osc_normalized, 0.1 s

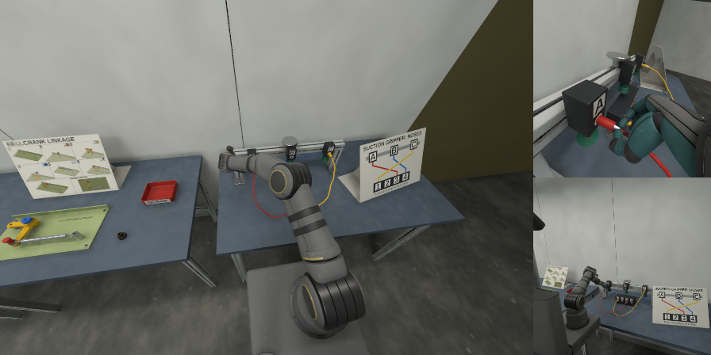R 634 117 162, 54 0 -84, 0 -100 0, 0, tips 15 28 91, 16 45 92, 6 36 57. Base. Head -9 49. Camera 18 148 783, 65 -10 -75, -15 -99 0

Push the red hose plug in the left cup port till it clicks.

[0.000, 0.000, 0.000, 0.000, 0.000, 0.000, 0.94, -0.002, -0.022, 0.006, -0.003, 0.032, 0.003, 0.000, 0.000, 0.007, 0.000, 0.000, 0.000, 0.000, 0.000]
